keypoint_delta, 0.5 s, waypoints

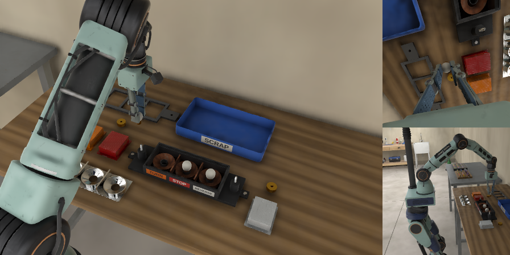R -132 726 836, -1 100 0, -39 0 -92, 23. Base. Camera 1660, 3 68 73, 100 -4 0

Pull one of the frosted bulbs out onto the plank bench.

R501534498490499481508500523 B500500500
